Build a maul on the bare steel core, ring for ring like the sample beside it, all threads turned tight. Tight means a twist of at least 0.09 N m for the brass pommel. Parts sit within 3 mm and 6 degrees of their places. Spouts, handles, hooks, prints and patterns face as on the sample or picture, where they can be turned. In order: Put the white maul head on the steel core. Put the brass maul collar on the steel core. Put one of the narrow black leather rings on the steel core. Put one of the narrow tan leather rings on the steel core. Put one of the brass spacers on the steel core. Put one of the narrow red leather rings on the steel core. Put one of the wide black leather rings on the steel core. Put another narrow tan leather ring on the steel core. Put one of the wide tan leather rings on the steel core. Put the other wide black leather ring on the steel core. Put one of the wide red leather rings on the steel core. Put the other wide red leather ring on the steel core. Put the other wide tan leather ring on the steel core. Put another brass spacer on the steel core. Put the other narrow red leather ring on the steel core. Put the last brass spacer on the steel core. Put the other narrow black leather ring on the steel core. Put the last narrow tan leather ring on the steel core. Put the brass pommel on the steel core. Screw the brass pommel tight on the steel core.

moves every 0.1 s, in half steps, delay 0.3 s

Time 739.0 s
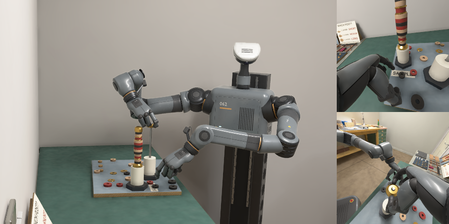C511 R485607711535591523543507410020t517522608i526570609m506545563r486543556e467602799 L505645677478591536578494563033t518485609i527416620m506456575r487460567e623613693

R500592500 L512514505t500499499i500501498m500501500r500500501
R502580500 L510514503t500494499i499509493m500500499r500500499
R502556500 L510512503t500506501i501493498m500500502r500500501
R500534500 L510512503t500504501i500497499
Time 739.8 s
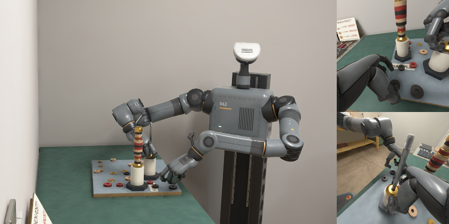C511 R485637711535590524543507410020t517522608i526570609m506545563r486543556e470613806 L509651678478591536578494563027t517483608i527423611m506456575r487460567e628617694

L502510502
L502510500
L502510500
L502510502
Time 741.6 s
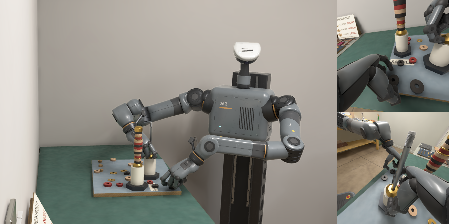C511 R485637711535591524543507410028t517516608i527576609m506544567r487542559e470613805 L510656679478591536578494563027t517484608i527423609m506456575r487460567e629619695

R451472482500492500500m500499504r500499504
R448490496500488500500
R449516510502486500500r500499501
R450544524502482498500m500500501 L500500500
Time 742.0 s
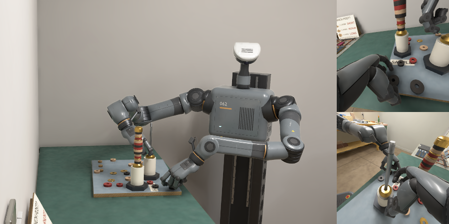C511 R477631707535590524545507411028t517516608i527577609m506544573r487541565e470610799 L510656679478591536578494563027t517484608i527423609m506456575r487460567e629619695

R453564533504478498500
R457576535504476496500
R464578531504476496500
R476570524504482498500
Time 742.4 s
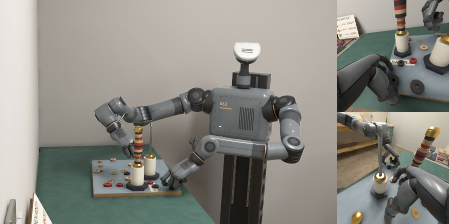C511 R466640712532589531557507418027t517517608i527576609m506544575r487540566e470611795 L510656679478591536578494563027t517484608i527423609m506456575r487460567e629619695

R489554515502488500500
R496530506
R498510502500498500500
hold
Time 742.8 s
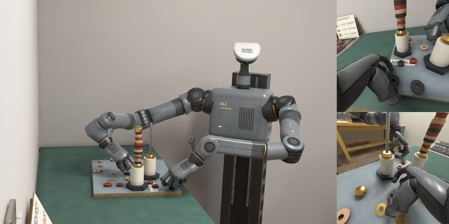C511 R460655718530588537568508427027t517517608i527576609m506544575r487540566e472614791 L510656679478591536578494563027t517484608i527423609m506456575r487460567e629619695

hold
hold
hold
R500512500t500505500i499495500
R500522500
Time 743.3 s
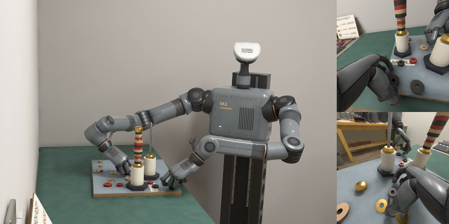C511 R460656718530588537569508428027t517517608i527576609m506544575r487540566e472615791 L510656679478591536578494563027t517484608i527423609m506456575r487460567e629619695

R502518500
R500508500t500503500i499495500
R500504500i499495500
Ri500495500
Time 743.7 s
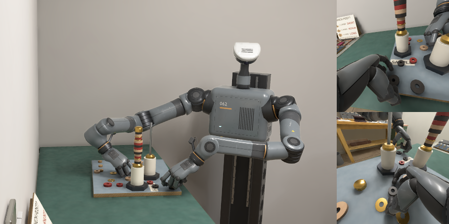C511 R460659718530588537569507428020t517521608i526572609m506544575r487540566e473616790 L510656679478591536578494563027t517484608i527423609m506456575r487460567e629619695

Rt500503500i500495500
Rt500504500i500495500
Rt500504500i500495500
Rt500504500i500495500
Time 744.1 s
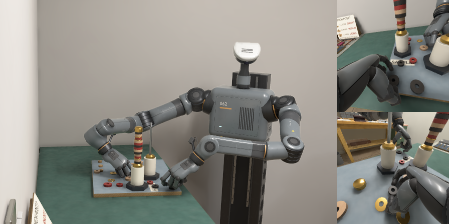C511 R460659718530588537569508428016t517522608i526566609m506544575r487540566e473616790 L510656679478591536578494563027t517484608i527423609m506456575r487460567e629619695

Rt500501499i500499499
R502498500t500504499i500497498m500500497r500500498
R504482498500502500500t500507497i499494496r500500497
R504458498500506500500t500505498i499495497m500500497
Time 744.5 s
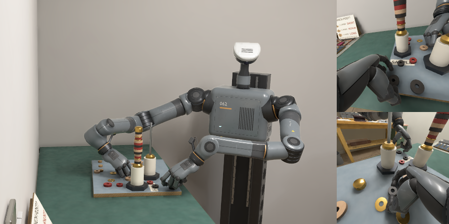C511 R460659718530588537569508428013t518524608i525563609m506544575r487540566e473616790 L510656679478591536578494563027t517484608i527423609m506456575r487460567e629619695

R512430495500512500500t500503499i499495498m500500497r500500497
R521408494502518500500t501501500m500500497r500500497e484470527
R525396490502524498500m500500497
R525394490500526498500t501502499m500500497r500500497
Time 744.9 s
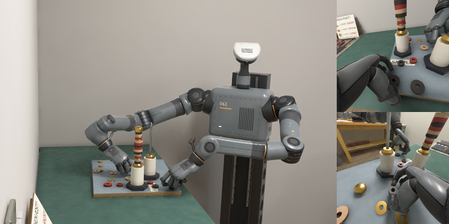C511 R461651717531588536565508424011t517527607i525564609m506544571r487540563e472614793 L510656679478591536578494563027t517484608i527423609m506456575r487460567e629619695

R525394492500526498500m500500497r500501498
R523392494500528500500t500503499i499494498m500500497r500501498
R522390496498528500500t500504498i499493497m500500497r500501498
R526392498498528500500i500492497r500501498
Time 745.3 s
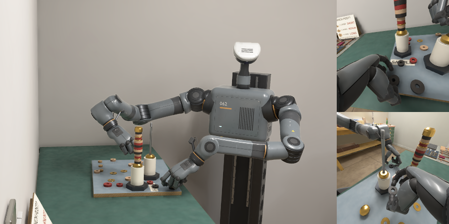C511 R467628715538588530550508414011t517526608i525564609m506544567r487540560e469607799 L510656679478591536578494563027t517484608i527423609m506456575r487460567e629619695

R536396497500528500500t501505498i499491496m500501498
R547406494500528500500t501506498r500501499
R555432488500526498500t502506498r500501499e495468514
R555460486500522498500e497478512
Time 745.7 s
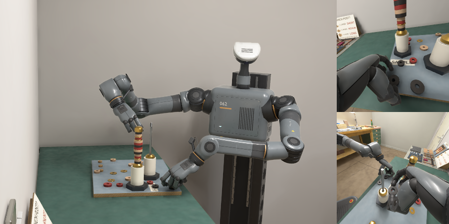C511 R473604714542588521530508405011t517527608i525563609m506544564r487542557e467599803 L510656679478591536578494563027t517484608i527423609m506456575r487460567e629619695

R539496491500516500500
R520520496500508500500
R506520498t501505498i499492496
Rt501502499i500494497
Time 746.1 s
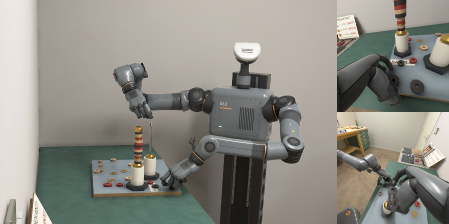C511 R484595711545588514514508401011t517527608i525563609m506545564r486543557e466595806 L510656679478591536578494563027t517484608i527423609m506456575r487460567e629619695

Rt501501499i500495498
Rm500500501r500500501
hold
R500504500500502500500m500500502r500499502
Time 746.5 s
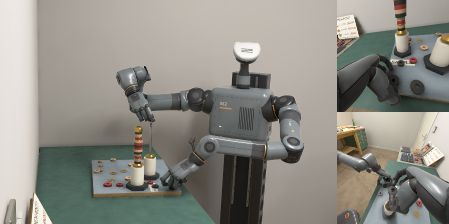C511 R485597711546588513513508401011t517526608i525563609m506545564r486543557e466596807 L510656679478591536578494563027t517484608i527423609m506456575r487460567e629619695

R500508500
R500512500
R500516500
R500524500
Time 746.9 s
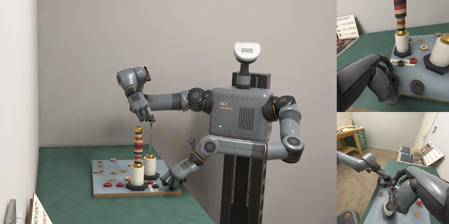C511 R485598711546588513513508401012t518526608i525563609m506545565r487542558e466596808 L510656679478591536578494563027t517484608i527423609m506456575r487460567e629619695

R500532500
R500552500
R500570500
R500584500
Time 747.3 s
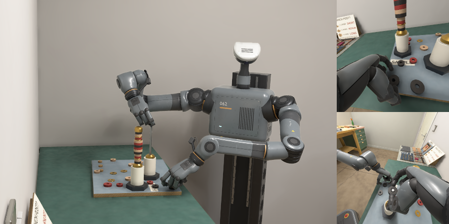C511 R485603710546588513512508401012t518526608i525563609m506545566r487542559e466598809 L510656679478591536578494563027t517484608i527423609m506456575r487460567e629619695

R500588500
R500584500
R500574502
R502552502
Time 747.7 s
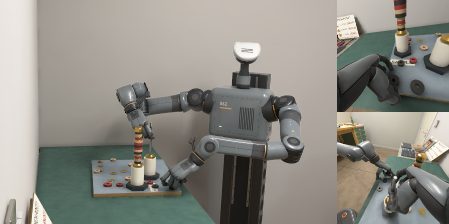C511 R485621710546588513513508401012t518526608i525563609m506545566r487542559e468605813 L510656679478591536578494563027t517484608i527423609m506456575r487460567e629619695

R502530500
R502514500
hold
R500500500
